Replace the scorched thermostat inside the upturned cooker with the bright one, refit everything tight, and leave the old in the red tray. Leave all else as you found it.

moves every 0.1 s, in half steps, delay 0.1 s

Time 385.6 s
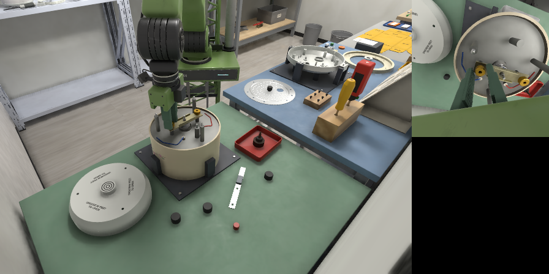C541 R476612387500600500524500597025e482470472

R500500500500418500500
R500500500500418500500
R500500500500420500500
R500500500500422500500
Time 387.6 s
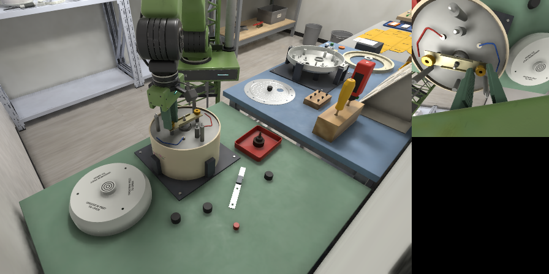C541 R476612387500600500470501404025e482470472

R498500500500418500500
R500500500500418500500
R500500500500418500500
R500500500500418502500
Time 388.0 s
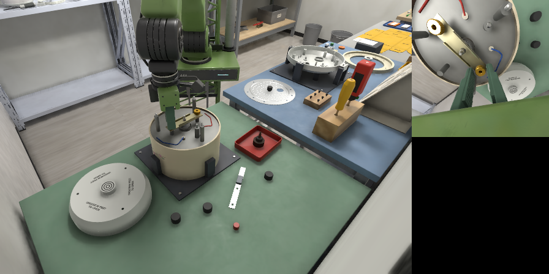C541 R476612387500600500532500405025e481470472

R500500500500418500500
R500500500500418500500
R498500500500418500500
R500500500500432500500
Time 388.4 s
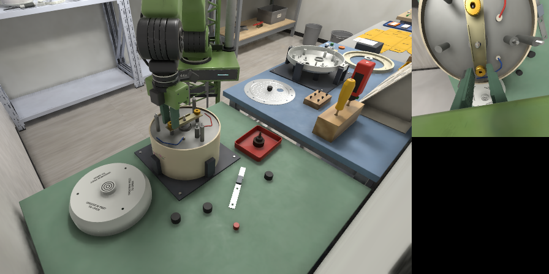C541 R476612387500600500581500442025e482470472

R500500500500464500500
hold
hold
R500500500500500500500
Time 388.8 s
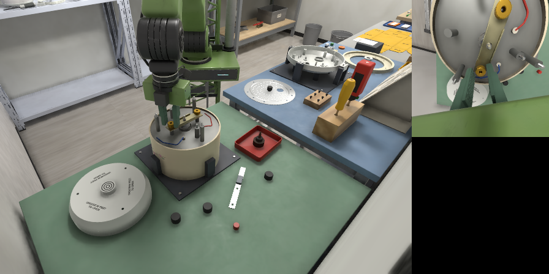C541 R476612387500600500595500470025e482470472

hold
hold
R500500500500500500484
hold
hold
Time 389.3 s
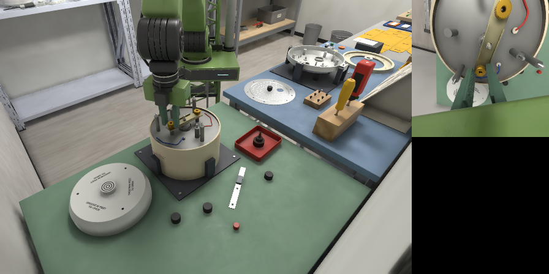C541 R476612387500600500596500471020e482470472

hold
hold
hold
R500500500500514500500
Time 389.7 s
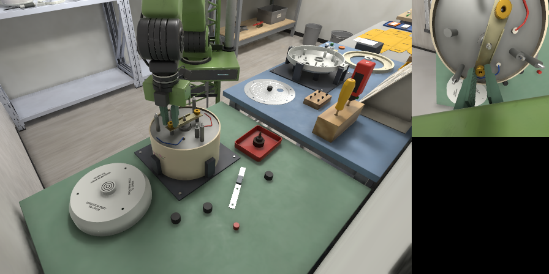C541 R476612387500600500596500471018e482470472

R500500500500544500500
R500500500500570500500
R500500500500580500500
R500500500500582500500
